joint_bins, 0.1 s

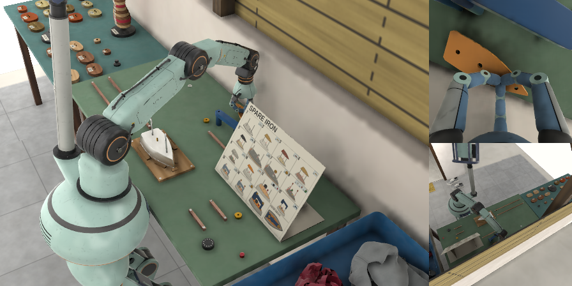R joints -19 61 50 -3 62 -70, 620 226 43, 0 0 -100, -1 100 0, 0, tips 0 -8 133, 7 5 132, -6 4 132. Torso joints 276. Base. Camera -335 -1155 1246, 39 67 -63, 86 -51 0

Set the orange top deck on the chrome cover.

128 127 128 128 129 128 0 128 128 128 128 128 128 128 128 128 128 128 128 128
